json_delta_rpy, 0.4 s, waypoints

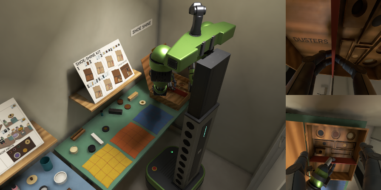R 359 -431 1049, 0 2 -100, -95 -30 0, 126, tips 0 -75 146, 12 74 147, -12 74 147. L 327 -288 910, -48 1 -88, 6 -100 -5, 0, tips 0 9 145, 12 -8 146, -12 -7 146. Base. Camera -602 1073 2240, 53 -54 -66, -71 -70 0

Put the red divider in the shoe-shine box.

{"right": {"position": {"x": -0.1, "y": 0.1, "z": 0.1}, "thumb": {"thumb_x": 0.0, "thumb_y": 0.1, "thumb_z": 0.0}, "index": {"index_x": 0.0, "index_y": -0.1, "index_z": 0.0}, "middle": {"middle_x": 0.0, "middle_y": -0.1, "middle_z": 0.0}}, "left": {"position": {"x": -0.1, "y": -0.1, "z": -17.5}, "thumb": {"thumb_x": 0.0, "thumb_y": -22.4, "thumb_z": -12.1}, "index": {"index_x": 0.0, "index_y": 23.6, "index_z": -13.6}, "middle": {"middle_x": 0.0, "middle_y": 25.5, "middle_z": -16.5}}, "base": {"forward": 0.0, "left": 0.1, "turn_left": 0.0}}
